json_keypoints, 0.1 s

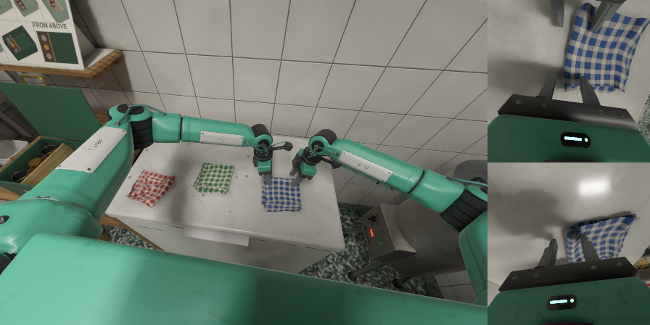R 565 -130 29, -10 25 -96, -99 -8 8, 46. L 561 -30 28, -7 -25 -97, -100 -2 8, 46. Base. Head 9 52. Camera 131 10 655, 61 9 -79, 15 -99 0
{"right": {"points": [576.7, -160.5, 144.2, 597.9, -127.4, 26.2, 532.5, -132.9, 31.2]}, "left": {"points": [570.1, 0.3, 143.4, 528.6, -30.4, 30.2, 594.3, -29.2, 25.0]}, "base": [0.0, 0.0, 0.000], "head": [0.150, 0.901]}

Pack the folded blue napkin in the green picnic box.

{"right": {"points": [575.3, -162.0, 134.1, 596.6, -128.9, 16.1, 531.2, -134.3, 21.1]}, "left": {"points": [569.5, -0.1, 133.8, 528.1, -30.9, 20.6, 593.8, -29.7, 15.4]}}
